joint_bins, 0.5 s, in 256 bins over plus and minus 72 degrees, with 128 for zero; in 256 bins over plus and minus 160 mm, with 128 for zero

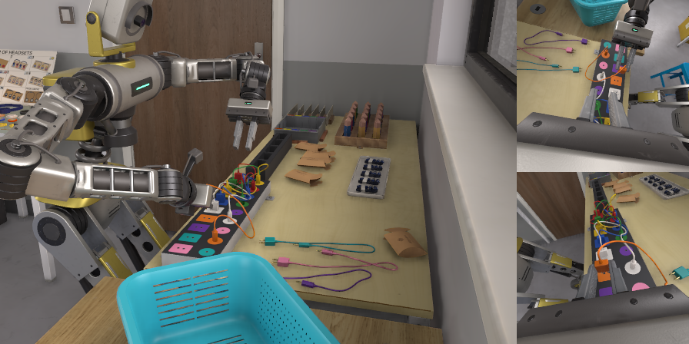R joints 53 78 -81 126 -50 37 -78, 309 -131 845, 2 86 -50, 100 -3 0, 22. L joints 87 44 -83 118 -75 56 -22, 373 5 949, -2 -67 -75, -100 3 0, 22. Torso joints 333. Base. Camera 699 -1176 1320, -22 91 -34, 97 23 0

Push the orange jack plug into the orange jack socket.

127 127 127 127 128 127 127 0 128 128 128 128 128 128 128 51 128 128 128 128
